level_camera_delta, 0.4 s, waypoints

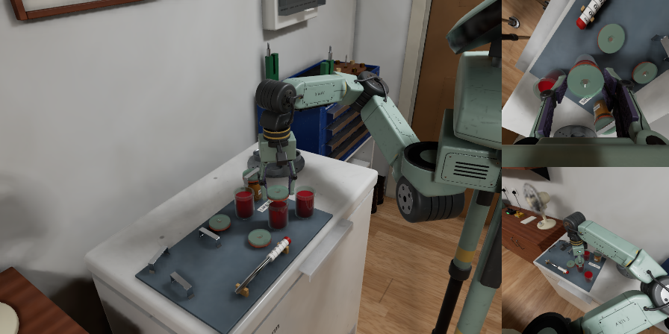R 37 535 817, -1 100 0, -100 -1 -8, 56. Base. Camera 659, -3 50 87, 100 6 0

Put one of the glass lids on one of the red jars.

R500507500500500500496 B500500500
